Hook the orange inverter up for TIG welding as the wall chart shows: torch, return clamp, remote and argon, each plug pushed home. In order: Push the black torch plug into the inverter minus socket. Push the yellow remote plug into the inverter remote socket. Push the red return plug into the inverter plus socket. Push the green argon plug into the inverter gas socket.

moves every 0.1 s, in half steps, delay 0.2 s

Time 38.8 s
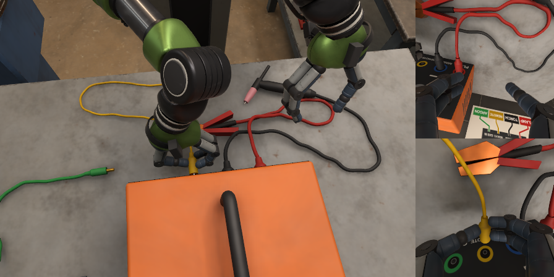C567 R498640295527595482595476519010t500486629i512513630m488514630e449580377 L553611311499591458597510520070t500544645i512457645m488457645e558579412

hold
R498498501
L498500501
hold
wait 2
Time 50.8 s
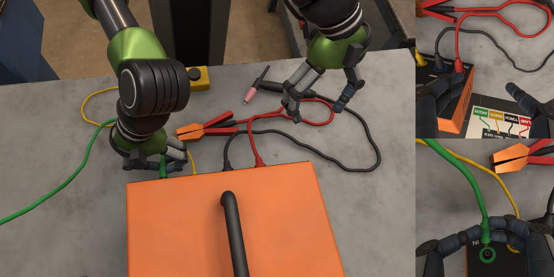C567 R483640293526596487596476513007t500489627i512513630m488513630e447580379 L553611311499591458597510520070t500544645i512457645m488457645e558579412

hold
R500500491498496501500
R500502484498492501500
R502502474498490501500
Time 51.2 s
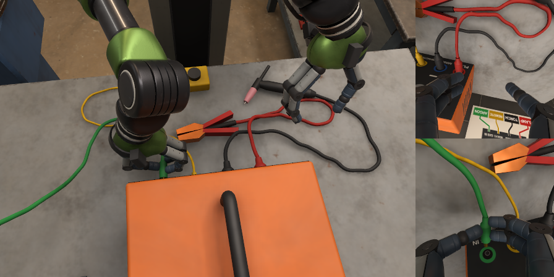C567 R484640292526596488596476513007t500489627i512513630m488513630e447580379 L553611311499591458597510520070t500544645i512457645m488457645e558579412

R503500471
R503500471
R503498476
R501500481
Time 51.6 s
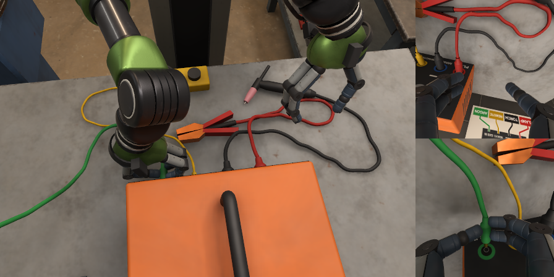C567 R484640288526596488595476518007t500489627i512513630m488513630e448580375 L553611311499591458597510520070t500544645i512457645m488457645e558579412

R501500486
hold
R500498496t500513494i500484488m500484489
hold
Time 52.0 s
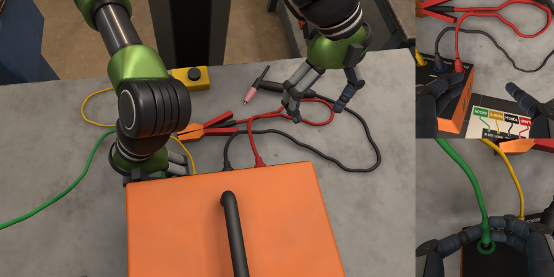C567 R484641285526596488595476518007t500489627i512513630m488513630e449579373 L553611311499591458597510520070t500544645i512457645m488457645e558579412

hold
R500498491
R501498486
R502498478
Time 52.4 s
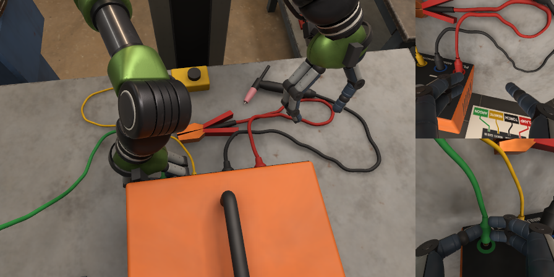C567 R484640285526596488595476518008t500488628i512513630m488513630e450579372 L553611311499591458597510520070t500544645i512457645m488457645e558579412

R502498478
R502498474497500499500
R503498471
R504498473
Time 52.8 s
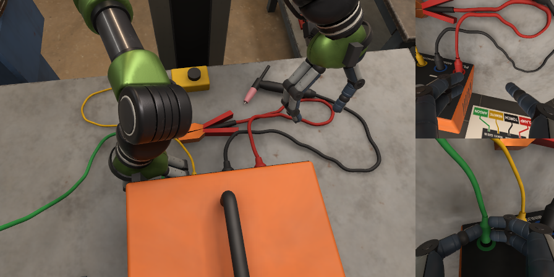C567 R485641283526596488595476518008t500488628i512513630m488513630e450579370 L553611312499591458597510520070t500544645i512457645m488457645e558579412

hold
R501498486t500516488i500486492m500486493
R501498493
R500498500
